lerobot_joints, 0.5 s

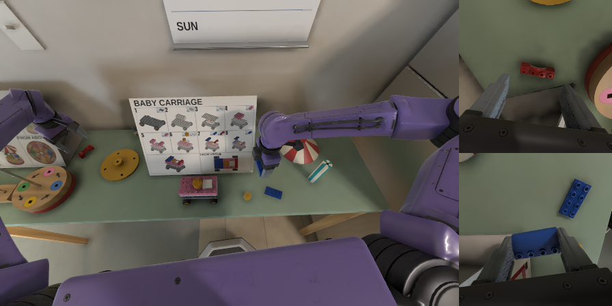R joints 118 49 54 126 -60 -81 -1, 399 -165 83, 0 0 -100, -100 -7 0, 63. L joints 103 47 45 43 94 83 -157, 606 565 77, 6 11 -99, -85 53 0, 76. Torso joints 693. Base. Camera 120 -9 617, 55 -7 -83, -12 -99 0
{"right_j1.pos": 117.9, "right_j2.pos": 48.7, "right_j3.pos": 54.1, "right_j4.pos": 125.6, "right_j5.pos": -60.0, "right_j6.pos": -80.8, "right_j7.pos": -0.8, "right_grip.pos": 67, "left_j1.pos": 103.5, "left_j2.pos": 47.3, "left_j3.pos": 45.0, "left_j4.pos": 42.6, "left_j5.pos": 93.8, "left_j6.pos": 82.5, "left_j7.pos": -156.9, "left_grip.pos": 81, "t1.pos": 693.5, "forward.pos": 0.0, "left.pos": 0.0, "turn_left.pos": 0.0}

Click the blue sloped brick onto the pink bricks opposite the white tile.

{"right_j1.pos": 115.5, "right_j2.pos": 42.7, "right_j3.pos": 60.5, "right_j4.pos": 125.5, "right_j5.pos": -57.3, "right_j6.pos": -83.2, "right_j7.pos": -18.0, "right_grip.pos": 55, "left_j1.pos": 103.5, "left_j2.pos": 47.4, "left_j3.pos": 45.0, "left_j4.pos": 42.5, "left_j5.pos": 93.8, "left_j6.pos": 82.5, "left_j7.pos": -157.0, "left_grip.pos": 81, "t1.pos": 693.4, "forward.pos": 0.1, "left.pos": 0.0, "turn_left.pos": 0.0}
